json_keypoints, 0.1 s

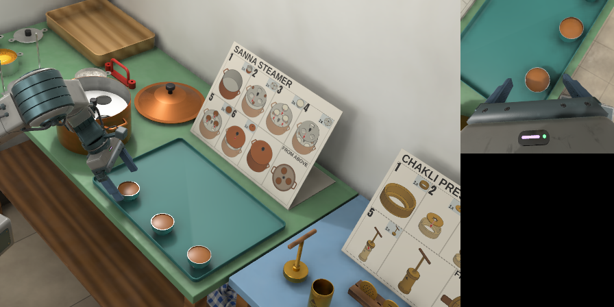R 443 -259 58, 17 -50 -85, -95 -30 -1, 106. Camera -628 -1066 1271, 70 33 -64, 49 -87 8
{"arm": {"points": [422.6, -198.9, 160.1, 502.9, -240.2, 58.9, 382.6, -278.3, 57.8]}}

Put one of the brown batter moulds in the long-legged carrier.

{"arm": {"points": [423.7, -202.3, 155.0, 504.0, -243.7, 53.9, 383.7, -281.7, 52.7]}}
